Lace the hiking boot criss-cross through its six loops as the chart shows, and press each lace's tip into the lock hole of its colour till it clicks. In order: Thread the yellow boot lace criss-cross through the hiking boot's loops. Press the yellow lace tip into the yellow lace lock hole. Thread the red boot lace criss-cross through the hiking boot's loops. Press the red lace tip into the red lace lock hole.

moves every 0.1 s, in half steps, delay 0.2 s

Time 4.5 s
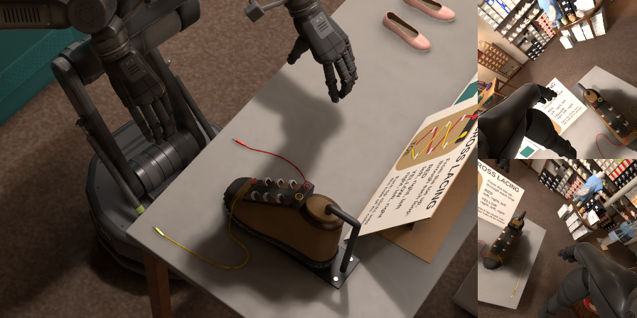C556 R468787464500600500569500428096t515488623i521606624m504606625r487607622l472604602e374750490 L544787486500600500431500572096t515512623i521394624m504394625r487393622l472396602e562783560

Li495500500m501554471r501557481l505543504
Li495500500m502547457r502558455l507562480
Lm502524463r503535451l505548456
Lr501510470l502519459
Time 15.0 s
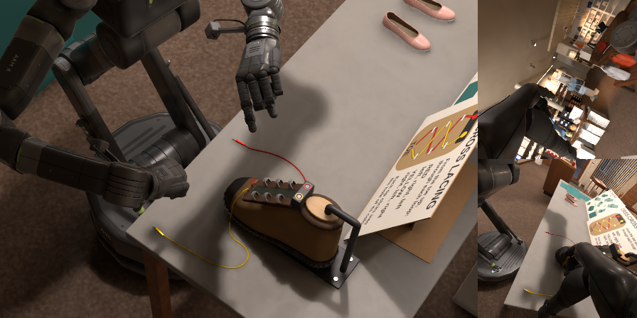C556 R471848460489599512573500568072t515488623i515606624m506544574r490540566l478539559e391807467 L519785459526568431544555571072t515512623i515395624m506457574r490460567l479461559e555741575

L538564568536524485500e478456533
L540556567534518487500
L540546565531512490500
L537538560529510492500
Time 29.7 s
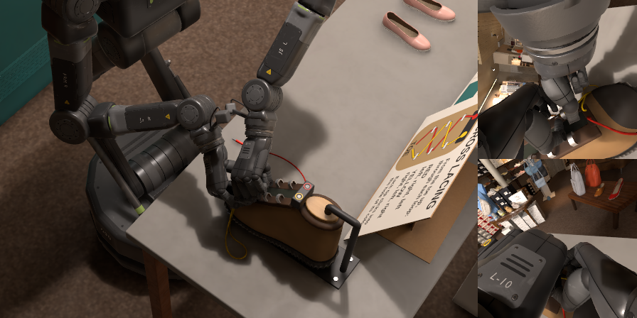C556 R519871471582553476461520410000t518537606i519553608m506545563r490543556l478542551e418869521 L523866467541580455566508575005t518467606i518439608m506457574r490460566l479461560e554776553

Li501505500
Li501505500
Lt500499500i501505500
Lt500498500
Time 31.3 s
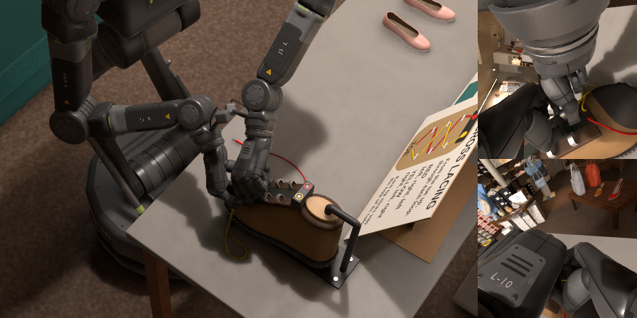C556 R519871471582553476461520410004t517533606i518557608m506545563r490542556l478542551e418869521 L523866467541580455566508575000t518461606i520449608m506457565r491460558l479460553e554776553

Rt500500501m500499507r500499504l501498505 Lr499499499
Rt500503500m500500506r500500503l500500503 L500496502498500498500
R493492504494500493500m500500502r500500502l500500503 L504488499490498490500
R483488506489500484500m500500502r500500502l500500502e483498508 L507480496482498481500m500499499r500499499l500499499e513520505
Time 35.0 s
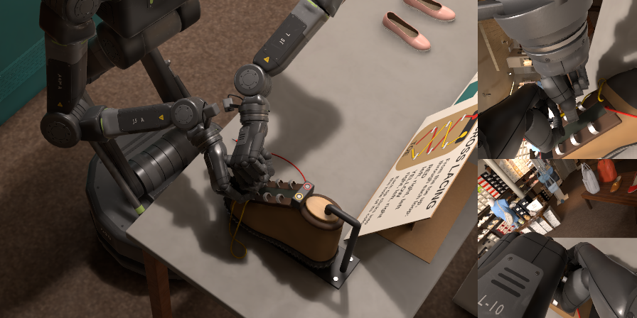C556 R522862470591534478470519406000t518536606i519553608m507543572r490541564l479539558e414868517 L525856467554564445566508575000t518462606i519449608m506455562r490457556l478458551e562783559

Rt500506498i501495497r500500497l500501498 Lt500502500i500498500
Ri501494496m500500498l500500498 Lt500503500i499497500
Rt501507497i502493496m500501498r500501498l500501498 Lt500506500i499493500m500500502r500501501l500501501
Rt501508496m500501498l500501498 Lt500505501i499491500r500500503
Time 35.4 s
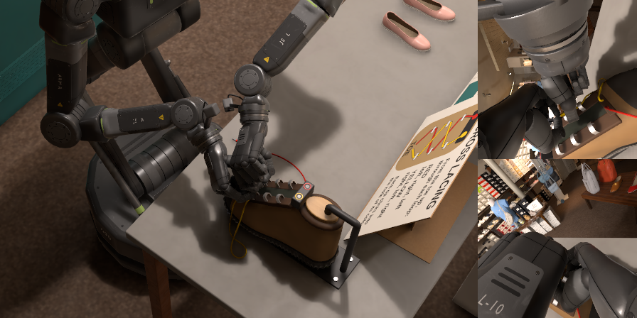C556 R522862470591535478470519406000t518537606i519552608m507543569r490541561l479540556e414868517 L525856467554564445566508575000t518464606i519447608m506455562r490457556l478458551e562783559

Ri501492495m500501498r500501498 Lt500502500m500501507r500501504l501502505
Rt501509495i499491494m500500498l500500499 Lm500500506r500503504l501501503
L500496502502500502500m500500506r500503504l501501505
Rt502510495m500500498r500501499l500500499 L500480502509500513500m500500502r500502504l500501504e508482511
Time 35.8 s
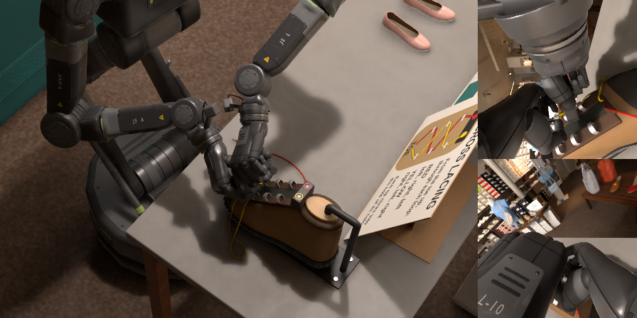C556 R522862470591534478470519406000t517537606i521552608m507544566r490542559l478541554e414868517 L525856467554564445566508575007t518468606i518438608m506456569r490459560l479460554e562783559

R501498504501498504500t502511494i502490493r499501498l500501498 L505464503517500525500m500500502r500500502l500501504e517468521
R502498512511496524500e521492473 L523462514518506539500m500500502r500500502l500500502
R504496522519492545500e552492455 L542476526514510548500
R506496529527490560500e579492449 L556486534511512553500m500500502r500499502
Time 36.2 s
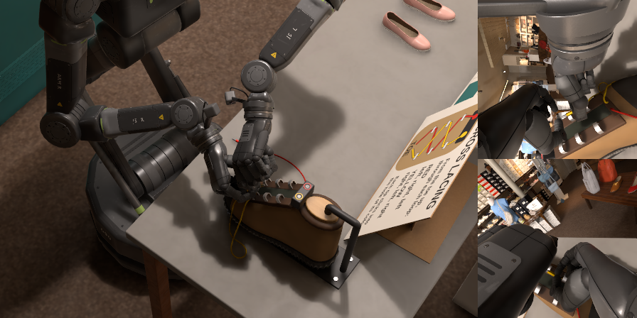C556 R522862471589540480470519407000t518537606i519552608m507544564r490543557l478542552e415867516 L526851468543576451566511575007t518468606i518438608m506456572r490461564l478461559e565778563

R508494531527488562500t502512494i503489493m500501499r500500499e593484455 L556486534511512553500
R508498527523490552500e587482464 L542488526508510541500m500501501
R506502519519492541500 L526492517506506529500m500501501
R505502513515494534500 L517494513504504520500
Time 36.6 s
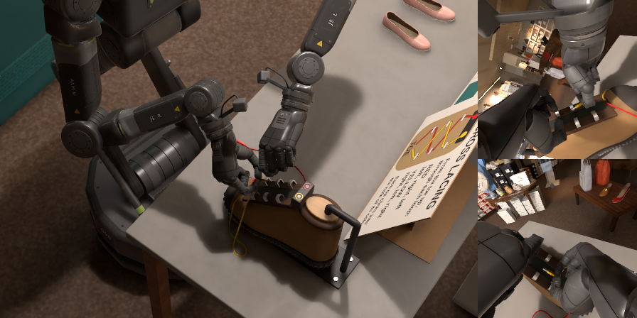C556 R523863477568573495468523408000t518537606i519552608m507545563r490543556l478542551e431864507 L535849474511588455565528571006t518468606i518438608m506456574r490460566l478461559e573774574

R504500511514494530500e550476474 L515494511504504518500
R502500510510496520500e530480476 L510496508
R501498504504498509500
hold
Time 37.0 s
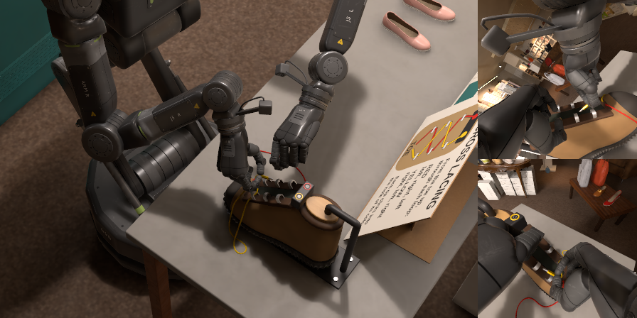C556 R523865479553585504467525409000t518538606i519552608m507545563r490543556l478542551e440861503 L537849476499590457563534570006t518468606i518438608m506457574r490460566l478461559e573772576

hold
hold
hold
hold
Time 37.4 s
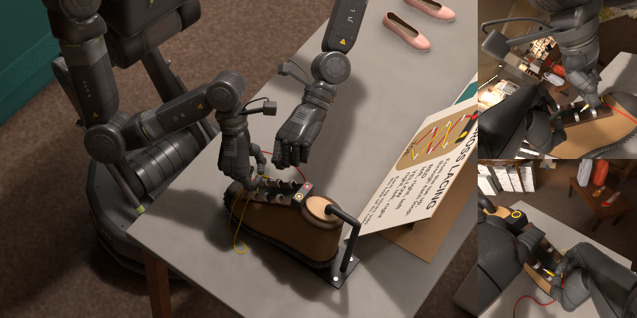C556 R523865479552585504467525409000t518538606i519552608m507545563r490543556l478542551e441860502 L537849476500590457563534570006t518468606i518438608m506457574r490460566l478461559e573772576

L498498500
L498498500
R498498502
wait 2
R502500498491498506500
R505504493482496512500
R507504493480496512500
R507502494486496509500
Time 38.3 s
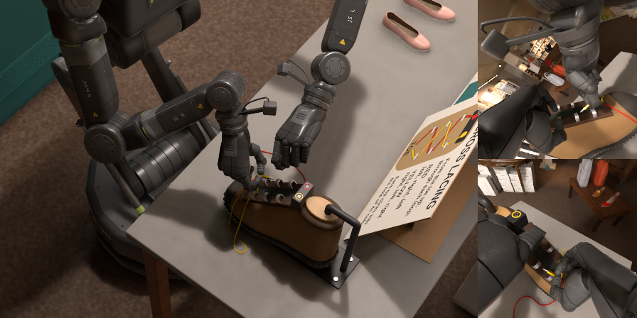C556 R523865479550587502467521408000t518538606i519552608m507545563r490543556l478542551e441860501 L537849476500590457563534570006t518468606i518438608m506457574r490460566l478461559e573772576

R509498496488500502500 L498500500500500498500
R512496498487504498500 L496504499497500495500
R514496497487506495500 L495506497496500493500
R514496497488506492500 L495506497496500491500
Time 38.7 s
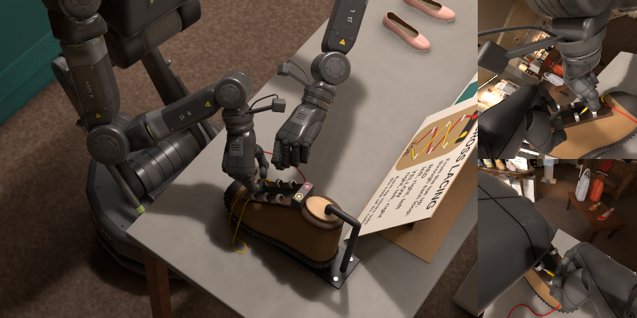C556 R525866477546589493468510406000t518538606i519552608m507545563r490543556l478542551e443859500 L537849476500590456563534570006t518468606i518438608m506457574r490460566l478461559e573773576

R512498500486512482500 L493510493495500487500
R510500500487516474500 L488514490492500481500
R508502500485520468500 L485518489489500478500
R508500500485520468500e486514519 L486518491489502478500
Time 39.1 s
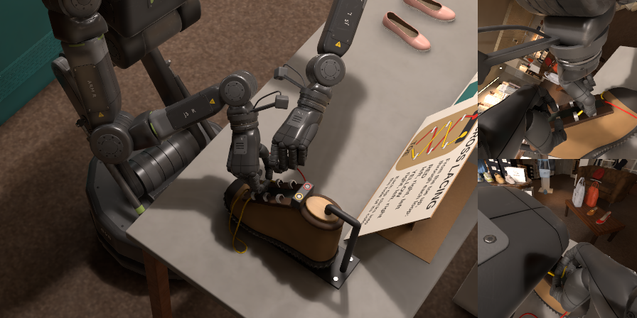C556 R528865476552584482462504408000t518538606i519552608m507545563r490543556l478542551e442860503 L536851475507588454566531569006t518468606i518438608m506457574r490460566l478461559e574777575

R506498501488516470500 L492522491489502478500
R506498501490510469500 L496524493489500478500
R504498499490508471500 L498528492489500478500
R504496499490508473500 L499524494492500479500
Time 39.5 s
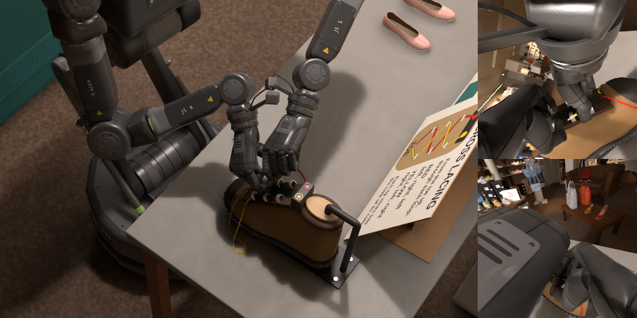C556 R530865475565569469452505412000t518538606i519552608m507545563r490543556l478542551e439863506 L535856472520583448571525566006t518468606i518438608m506457574r490460566l478461559e574786574

R502496500494506483500 L499516496495500487500
L500504498497500495500
R498498502500500498500
L498498502
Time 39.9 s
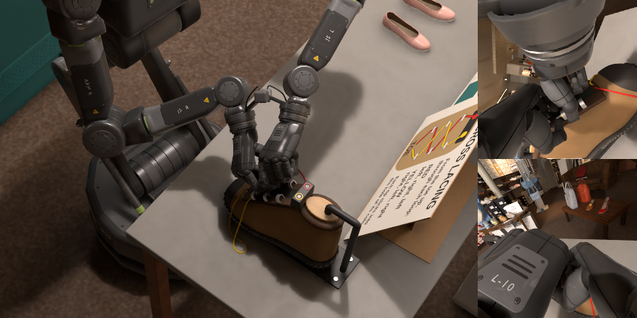C556 R532864474573557463449509414000t518538606i519552608m507545563r490543556l478542551e437864509 L535860471529578444573520565006t518468606i518438608m506457574r490460566l478461559e574792574

hold
hold
hold
R498498500
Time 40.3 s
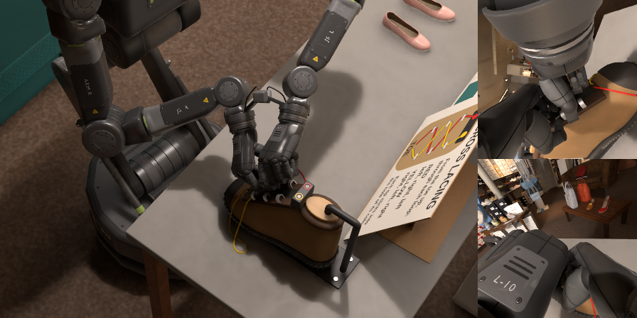C556 R531864474573557463450509414000t518538606i519552608m507545563r490543556l478542551e437864509 L535860471529577444573520565006t518468606i518438608m506457574r490460566l478461559e574793574

hold
R498498500
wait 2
Lt500495500i501506499
hold
Li501505500
Li500505500
Li500505500
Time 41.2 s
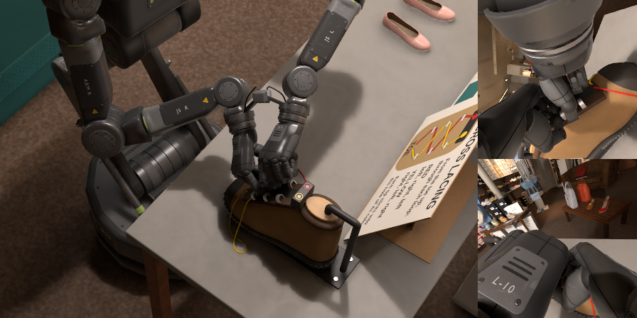C556 R531865474573557463450509414000t518538606i519552608m507545563r490543556l478542551e437864508 L535860471529577444573520565000t518464606i519443608m506457574r490460566l478461559e574793574

Lt500499500i500505500
Lt500498500
Lt500501500i500501499
Lt500496498i501504497m500500499r500500499
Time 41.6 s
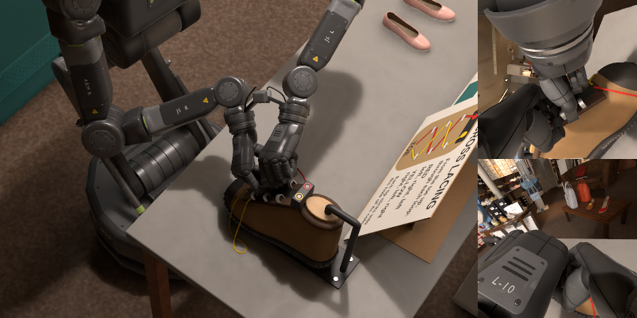C556 R531865474573557463450509414000t518538606i519552608m507545563r490543556l478542551e437864509 L535860471529577444573520565000t518463606i519447608m506457574r490460566l478461559e574792574

Lt501497498m500500497r500500497l501500498
Rt500507497i501494497 Lt501496498
Rt501500500i500499500 Li501504498m500500497r500500497l500500497
Rt500499500i500501500 Lt501495498i501505498m500500497
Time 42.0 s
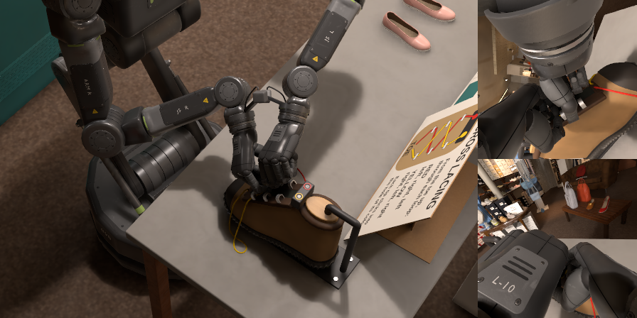C556 R531865474573557463450509414000t518538607i519552608m507545563r490543556l478542551e437864509 L535860470529577444573520565000t518463606i519448608m506457572r490460564l479461558e574792574

Rt500498500i500502500 Lt501494497i501506497r500499498l500499498
Rt500497500i500503500 Lt501493496m500499498r500499498
Rt500497500i499503500 Lt501492496i501507496m500499498l500499498
Rt500494500i499508499m500499504r500499502l501498502 Li501508495m500500498r499499498
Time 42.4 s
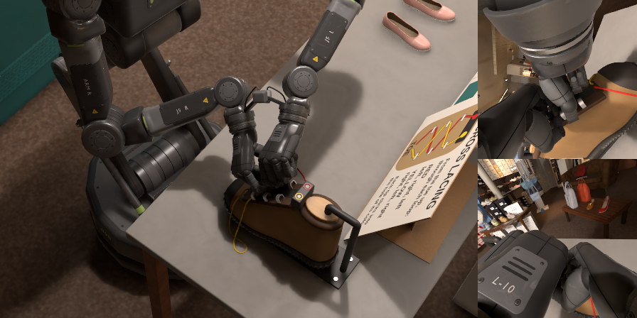C556 R531864474573557463450509414000t518536607i519554609m507545563r490543556l478542551e437864508 L535860470529577444573520565000t518462606i520449608m507457569r490459561l479460555e574793574

Rt500496500m500500506r500498506l500499503 Lt500491495m500500498
Rt500499500m500499507l501498505 Lt501490495i501509494m500500498r500499498l500500499
Ri500501500m499500506 Lm500499498r500499498l500499498
R492496502497500496500m499501506r500500502l500500502 L500494502496498493500t501492496i500508495m500499498r500499498
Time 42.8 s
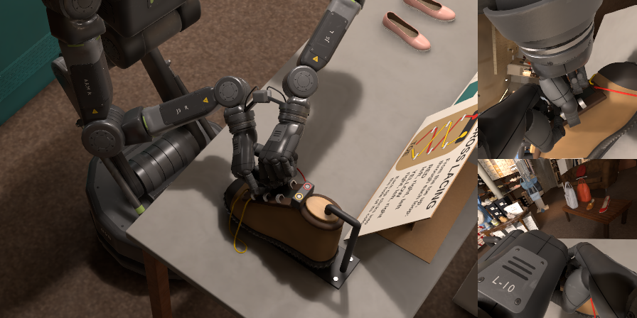C556 R532864475574557463450509414007t518531607i518562608m507544567r490541560l478540554e437864509 L535859470529577444573520565000t518462606i522449608m507456566r490458559l478459554e574792574

R485490507491500487500m499500505r500500502l500500502 L505484497490492482500t501494497i501506496m500499498r500499498l500499498e500508500
R480486510484500481500m500500503r500500502 L505476497484488473500m500500498e497512496
R480484512480500473500r500500502l501500502 L502474498480484463500t501493496e494516493
R477482507482496471500m501500500r500500502 L500474498482486463500e492516489
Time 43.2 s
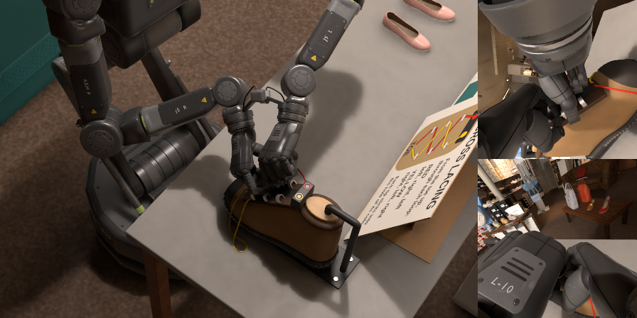C556 R530863475576552461450508414007t518532607i518562608m506544574r490541564l478539558e433865509 L537858470537573442572517567000t517462606i519449608m507455564r490457557l478458551e574794574

R474482501487486468500 L498474498486488470500t502492496i502507495e491506487
R474482493494478469500l500500501 L498476498i502508495e494494491
R479488486503472475500 L494480499502500500500t501491495i501509494e500486498
R484492481506470480500e428480476 L492484500506504511500e502478500
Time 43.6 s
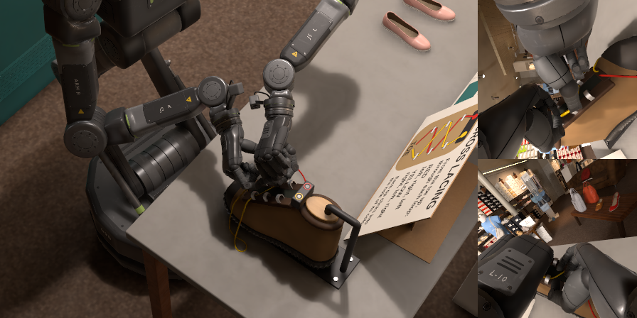C556 R526859476586531461456508410006t518532607i518562608m507544575r490541566l479539559e420864507 L537852469556556439569509572000t518462606i521449608m507455563r490457556l478458551e573795572

R488492480509470482500e432484487 L492484500507504515500t501490495e502474500
R489492486507476486500e448488496 L494486499507504513500e500476500
Lt502490494
R498496500500496498500 Li502510493
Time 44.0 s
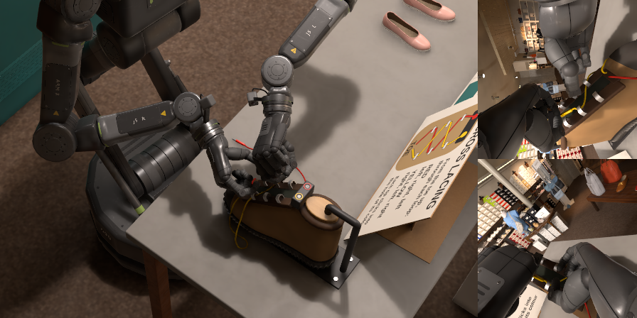C556 R523857472596520480476517404006t518532607i518562608m507544575r490541566l478539560e407861503 L536850469551561440570511571000t518462606i519448608m507455563r490457556l478458551e573791572

hold
Lt502489494
hold
hold
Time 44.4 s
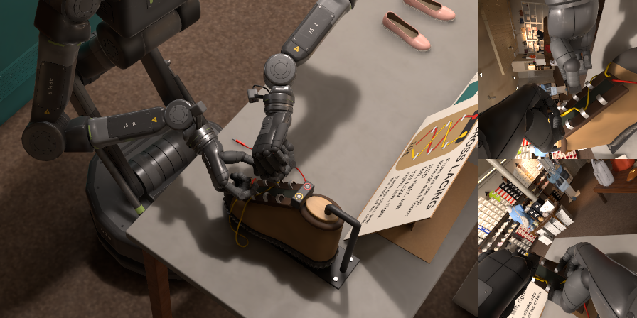C556 R523857472597518484480518404006t518532607i518562608m507544575r490541566l478539560e406861503 L535849469550563440570511570000t518462606i519448608m507455563r490457556l478458551e573790572

R525484501509510523500 Lt502489493i503511492
R549474500519516541500 Lt502488493
R554478503515510536500
R539498502508504519500
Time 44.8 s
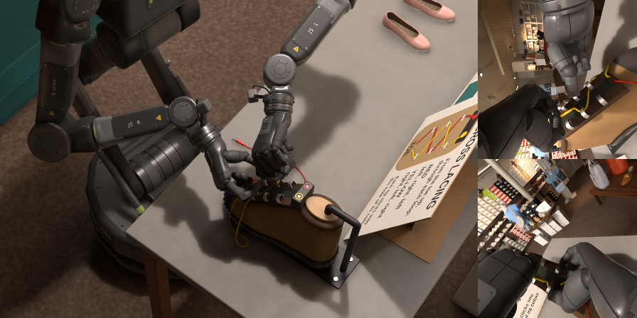C556 R527855472593531479472521406006t518532607i518562608m507544575r490541566l478539560e417862502 L535849469550563441570511570000t518462606i519448608m507455563r490457556l478458551e573790572

R520506500e525496493
R510502500e511496494
R504500499
Rt500503500i500497500
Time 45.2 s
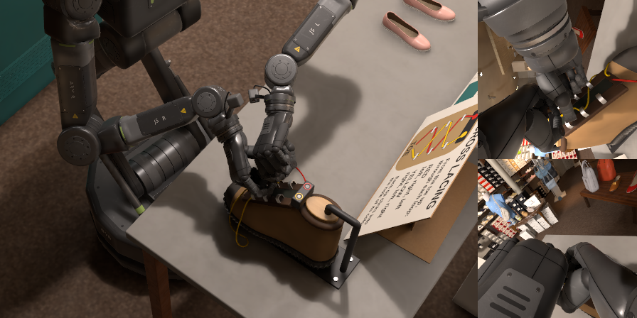C556 R532856471589539479469521407006t518532607i518562608m507544575r490541566l478539560e425861500 L535849469550563440570511570000t518462606i519448608m507455563r490457556l478458551e573790572

Rt500505500i501495500
Ri501495500
Ri501495500
Ri500495500
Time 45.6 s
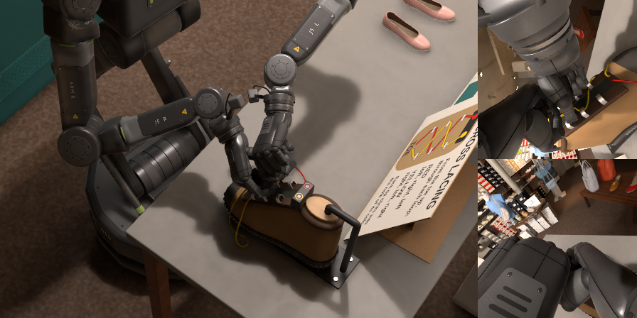C556 R533856471589539479469522407000t518536607i519558608m507544575r490541566l478539560e426861500 L535849469550563441570511570000t518462606i519448608m507455563r490457556l478458551e573790572

Rt500501500i500495500
R500498502t500502500
Rt500501498i500498498m499500499
Rt501505496i502494495m499500497r500500498l501500498
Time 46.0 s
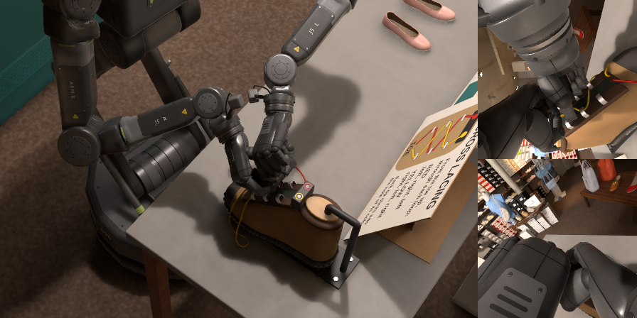C556 R533856471589539479469522407000t518537607i519553609m507544575r490541566l478539560e426861500 L535849469550563441570511570000t518462606i519448608m507455563r490457556l478458551e573790572

Rt501510494i502490493r500500497
Rt501511494i502490493m500500497l501500497 Lt502491495i502509494
Ri501488493m500500497r500500497 Lt501497498i501503498
Rm500500497r500500497l501500498 Lt500501500i500499500
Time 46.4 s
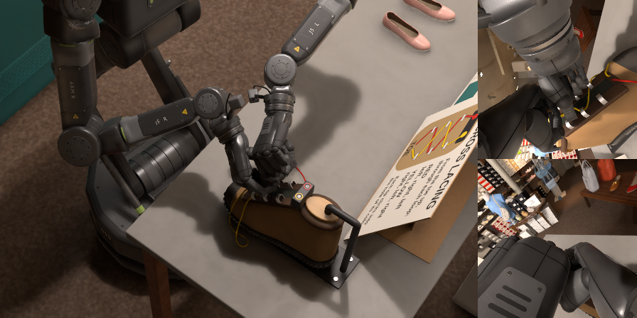C556 R533856471589539479469522407000t518537606i520553608m506544571r490541563l479539557e426861500 L535849469550563440570511570000t518462606i519448608m507455563r490457556l478458551e573790572

Ri502488492m500500497l500500498 Lt500502500
Rt502511494m500500497r500500497l500500498 Lt500502500i499498500
Lt500503500i499497500
Rm500500497r500501497l500501498 Lt500505500i499492500m500500502r500501501l500501501
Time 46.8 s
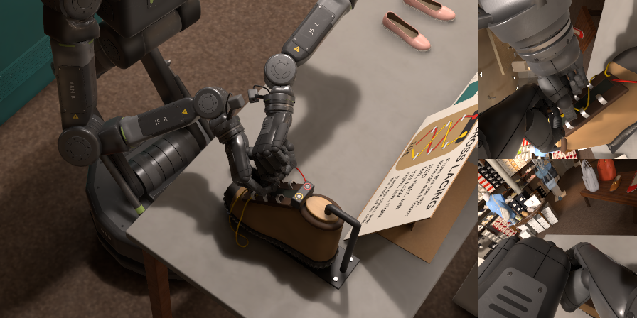C556 R533856471589539479469522407000t517537606i519553609m506544567r490540560l479539555e426861500 L535849469550563440570511570000t518463606i519447608m507455563r490457556l478458551e573790572

Lt500505501i499492500r500500503l500500503
Rm500500497r500501498l500501498 Lt500502500m500502507r500502505l500501504
Lm500502508r500501503l501502506
Rt502511495i502488491m500501498r500501499l500501499 L500494502501500504500m500501507r500503504
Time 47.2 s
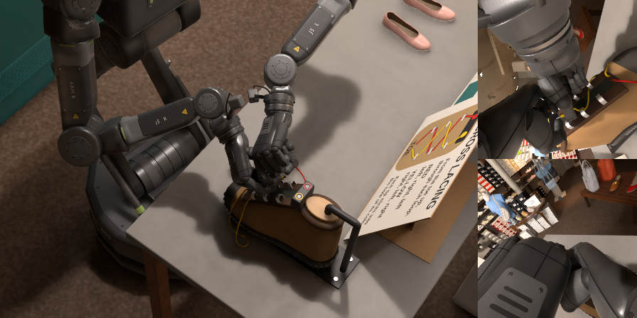C556 R533856471589539479469522407000t517537606i519553609m506544564r490541557l478541552e426861500 L535849469550563441570511570006t518468607i518439608m507456566r490458559l478459554e573790572

L500478502509500513500m500500502r500502504l500500502
R496496501503498504500 L502464500519500525500i500500499m500500502l500500502
R486496493512492520500r500501499 L502466491525500534500m500499502r500500502
R474496485524484536500 L505476485528498539500r500499501
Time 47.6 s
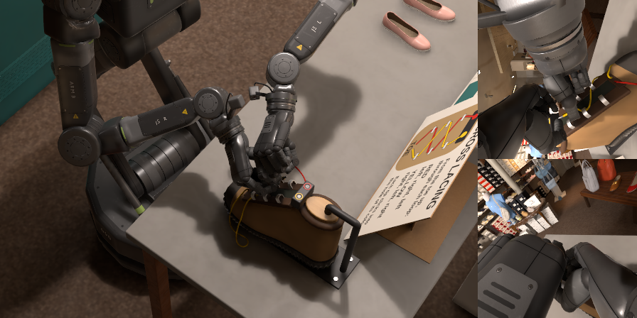C556 R533856471589540480469522407000t518538606i519552608m506545562r490542557l478542551e426861500 L535847469544570444569513571005t518468606i518438608m507457572r490461564l478460558e572784572

R470496482529482543500 L504486481526498540500r500499501l501501501
R471496486529482541500t501509496i502489493l500500499e514462448 L506488480524498536500
R474498485528482539500t501507497i502491494e519462451 L510486480519496531500e392394442
R474500483529482541500t500505498i501494496e525460454 L511480482516496527500e413436454
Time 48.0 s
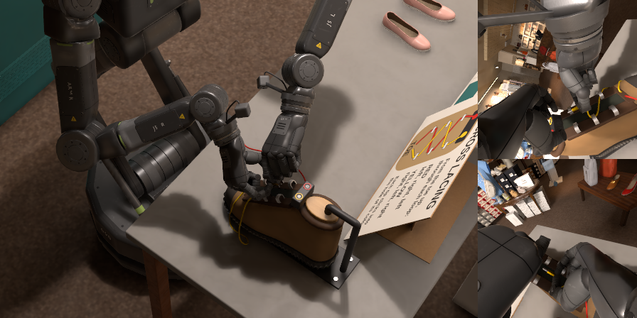C556 R527857469577563498472530409000t518538606i519552608m506545562r490543556l478542551e428855491 L536845466524588459565517574006t518468606i518438608m507456574r490460566l479461560e562764565

R478504482529482541500t501505498 L506488491515498525500e456482474
R487500488518486529500 L506496499511498516500e485502487
L504498501506498507500
hold
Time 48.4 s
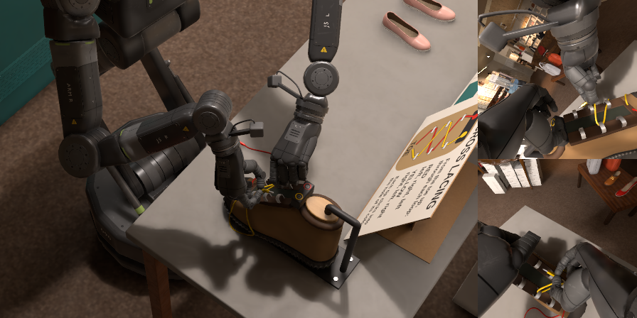C556 R522858466558579518474539412000t518537607i519552608m506545562r490543556l478542550e433849484 L537843463510594468561520577006t518468606i518438608m507456574r490460566l479461560e551756558

R499498504500500500500
R498498502
hold
hold
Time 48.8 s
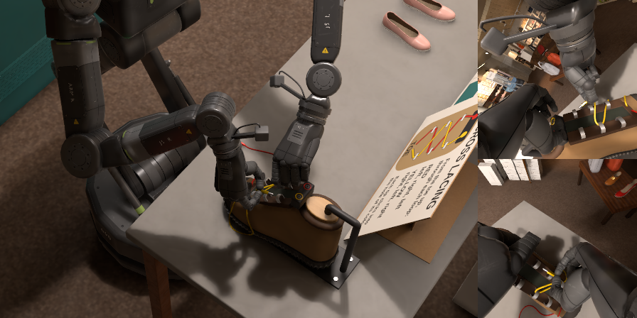C556 R522858466557580519474540412000t518537607i519552608m506545562r490543556l478542550e433848483 L537843463509595469560519577006t518468606i518438608m507456574r490460566l479461560e550756558

R503498504 L503500504
hold
hold
hold
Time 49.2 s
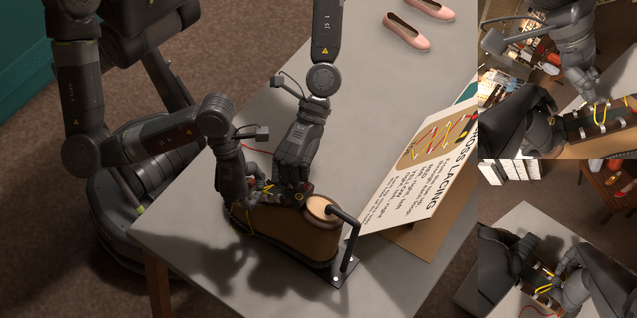C556 R522858466557580519474540412000t518537607i519552608m506545562r490543556l478542550e433848484 L537843463509595469560519578006t518468606i518438608m507456574r490460566l479461560e550756558

R504500497491498508500
R507502494482496514500
R509502494483496516500
R507500496486498511500 L501498504
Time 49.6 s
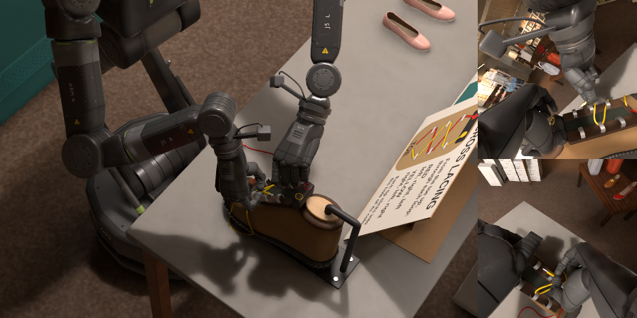C556 R523859465553583515474534410000t518537607i519552608m506545562r490543556l478542550e434847483 L537843463509595469560519577006t518468606i518438608m507456574r490460566l479461560e550756558

R510498498488502502500 L498500502500500498500
R512498500487504497500 L496502501497500495500
R516496499489506494500 L496504499496500493500e509510502
R516496499488506492500 L496506499496500491500
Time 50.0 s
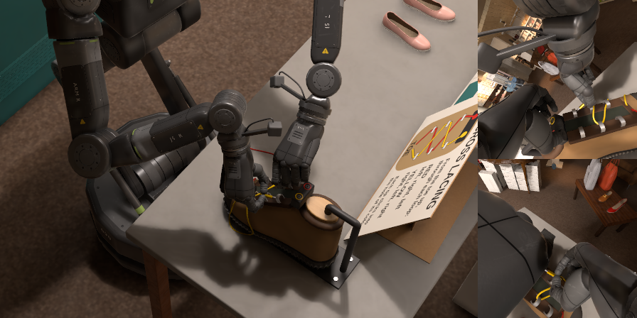C556 R525859463550586508472524407000t518537607i519552608m506545562r490543556l478542550e437846482 L537843463511594468560519577006t518468606i518438608m507456574r490460566l479461560e550756558

R514498499487512484500 L493510495493502487500
R510500500485516475500 L488514492492502481500
R509500502483520469500 L488518490489500478500
R509498502485520466500e482522522 L486518491489500478500
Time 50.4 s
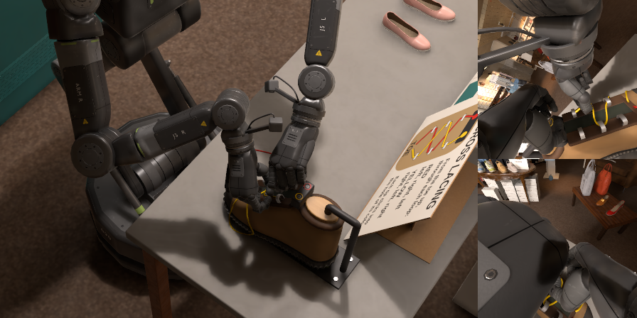C556 R528859462559581496467519407000t518537607i519552608m506545562r490543556l478542550e437849485 L536846461519592465563516576006t518468606i518438608m507456574r490460566l479461560e552759558

R509498502487516468500 L492522491489500478500
R508498500490510471500 L498524492491500477500e516540497
R506498501490508471500 L501526494491500477500e520548498
R504496501490508473500 L501524496492500479500e518544500
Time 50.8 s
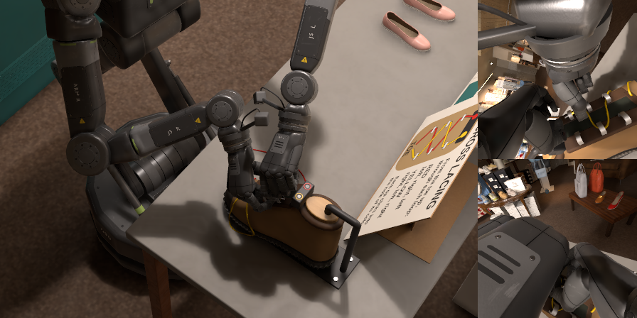C556 R530859461573566483461519410000t518537607i519552608m506545562r490543556l478542550e433853489 L535850459533585459565511575006t518468606i518438608m507456574r490460566l479461560e554765556

R503496504494506483500 L502514498493500485500e510528500
R501498504496502493500
R500498502
hold
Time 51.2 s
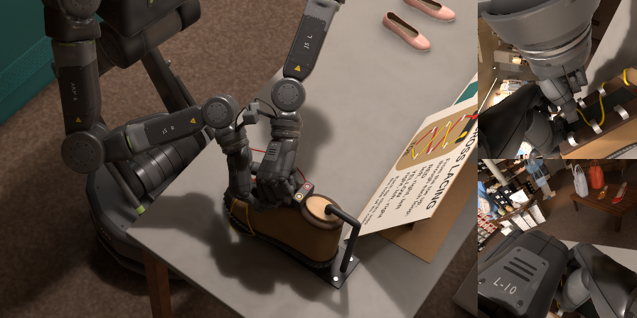C556 R531858461580555477460520410000t518537607i519552608m506545562r490543556l478542550e430855491 L535854457542579456566508575006t518468606i518438608m507456574r490460566l479461560e556772556

hold
Lt500495500i501505500
hold
Li501505500
Li500505500
